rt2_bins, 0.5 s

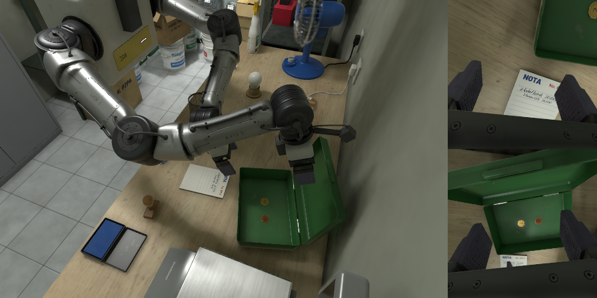R 726 -265 246, 33 10 -94, 29 -96 0, 88. L 513 -187 79, 38 11 -92, 29 -96 1, 94. Base. Camera 694 -706 750, -24 62 -75, 93 36 0

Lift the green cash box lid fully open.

0 65 109 149 128 128 128 16 96 127 175 128 128 128 0 128 128 128
